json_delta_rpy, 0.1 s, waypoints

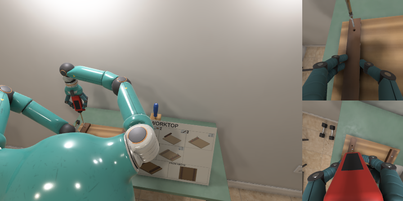R 524 54 225, 3 -2 -100, -3 -100 2, 35, tips 0 -26 145, 12 26 146, -12 27 146. L 450 82 40, 56 0 -83, -32 -92 -22, 28, tips 0 23 145, 12 -20 147, -12 -24 146. Base. Camera -359 -167 886, 78 -18 -60, -20 -98 3

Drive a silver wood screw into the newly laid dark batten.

{"right": {"position": {"x": 2.3, "y": -0.2, "z": -6.7}, "rotation": {"roll": 0.2, "pitch": -0.3, "yaw": -0.2}, "grip": 0.16, "thumb": {"thumb_x": 0.0, "thumb_y": 34.3, "thumb_z": -15.3}, "index": {"index_x": 0.0, "index_y": -28.6, "index_z": -10.4}, "middle": {"middle_x": 0.0, "middle_y": -27.0, "middle_z": -9.2}}, "left": {"position": {"x": -1.9, "y": 0.3, "z": -6.0}, "rotation": {"roll": 0.6, "pitch": 1.2, "yaw": 0.1}, "grip": 0.10, "thumb": {"thumb_x": 0.0, "thumb_y": -12.3, "thumb_z": -3.2}, "index": {"index_x": 0.0, "index_y": 15.0, "index_z": -5.4}, "middle": {"middle_x": 0.0, "middle_y": 12.3, "middle_z": -3.1}}, "base": {"forward": 0.0, "left": -0.2, "turn_left": 0.0}}
